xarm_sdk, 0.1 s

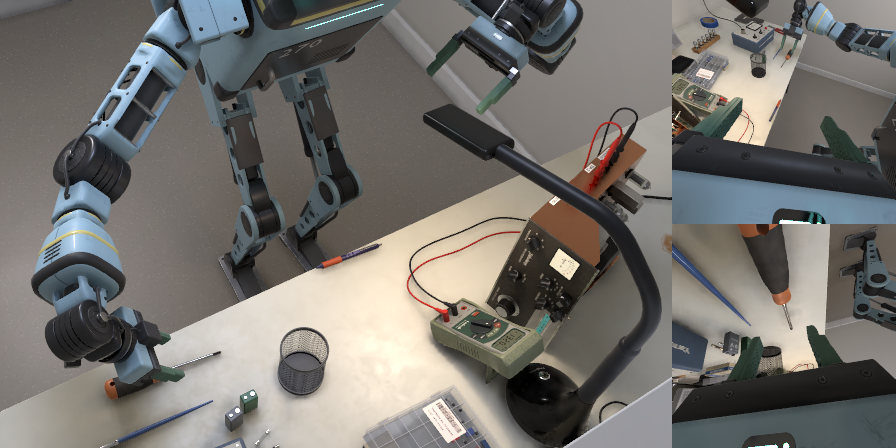R 526 -529 75, 6 56 -82, -99 11 0, 62. L 412 86 328, 16 -86 -49, -99 -17 -3, 110. Camera 1102 -701 1259, -46 38 -80, 52 85 10
right.set_servo_cartesian([526.3, -529.5, 74.6, -179.9, 34.6, -96.4])
right.set_gripper_position(478)
left.set_servo_cartesian([412.0, 86.3, 327.7, -176.0, -60.5, -83.8])
left.set_gripper_position(850)

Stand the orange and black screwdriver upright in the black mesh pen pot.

right.set_servo_cartesian([520.3, -556.5, 64.6, -179.5, 34.2, -95.2])
left.set_servo_cartesian([412.1, 86.3, 327.7, -176.1, -60.5, -83.8])
